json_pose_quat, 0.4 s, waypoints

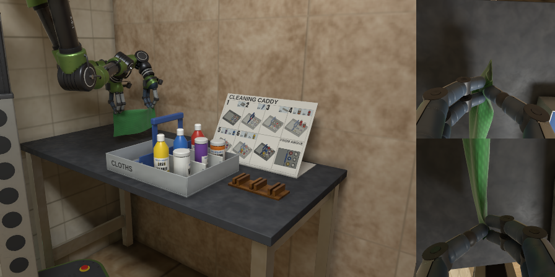R 366 148 178, 0 0 -100, 29 -96 0, 0, tips 0 -5 142, 12 8 145, -12 7 145. L 563 204 177, 0 0 -100, 29 -96 0, 0, tips 0 7 143, 12 -9 145, -12 -6 145. Base. Camera -120 -1447 489, 51 82 -26, 85 -53 0
{"right": {"position": [0.366, 0.148, 0.178], "rotation": [0.002, -0.989, -0.147, -0.001], "gripper": 0.000, "thumb": [0.000, -0.005, 0.142], "index": [0.012, 0.008, 0.145], "middle": [-0.012, 0.007, 0.145]}, "left": {"position": [0.563, 0.204, 0.177], "rotation": [0.000, -0.989, -0.147, -0.002], "gripper": 0.000, "thumb": [0.000, 0.007, 0.143], "index": [0.012, -0.009, 0.145], "middle": [-0.012, -0.006, 0.145]}, "base": [0.000, 0.000, 0.000]}

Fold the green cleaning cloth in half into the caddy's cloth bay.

{"right": {"position": [0.321, 0.084, 0.188], "rotation": [-0.001, -0.987, -0.161, 0.001], "thumb": [0.000, -0.001, 0.140], "index": [0.012, 0.003, 0.143], "middle": [-0.012, 0.001, 0.142]}, "left": {"position": [0.517, 0.144, 0.184], "rotation": [0.001, -0.987, -0.162, -0.002], "thumb": [0.000, 0.001, 0.140], "index": [0.012, -0.004, 0.143], "middle": [-0.012, -0.001, 0.143]}}
